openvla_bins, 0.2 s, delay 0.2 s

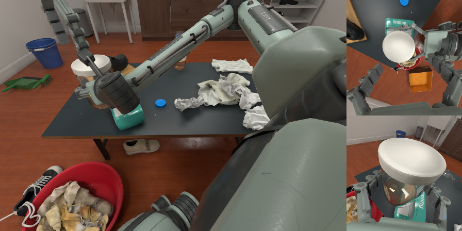R -230 -96 477, -55 -23 81, 80 -42 42, 96. L -238 -159 370, 0 72 70, 72 49 -50, 116. Camera 426, 0 -71 -71

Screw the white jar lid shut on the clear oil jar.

128 128 128 128 128 128 190 128 125 129 128 125 125 255
